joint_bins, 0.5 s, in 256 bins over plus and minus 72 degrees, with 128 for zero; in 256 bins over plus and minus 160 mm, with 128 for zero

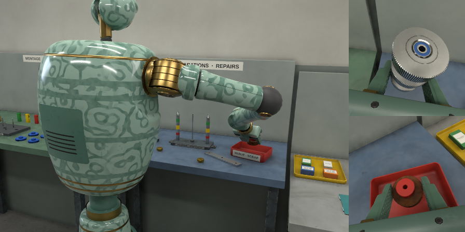R joints 72 60 -96 97 31 -52 -82, 592 -365 925, 76 -10 -64, -14 -99 -1, 49. L joints 87 63 -92 113 54 -68 -89, 582 313 1055, 77 5 -64, 6 -100 0, 49. Torso joints 377. Base. Camera -737 -712 1372, 84 48 -25, 50 -87 1

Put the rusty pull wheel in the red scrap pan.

123 124 128 123 121 130 132 92 128 128 128 128 128 128 128 93 128 128 128 128
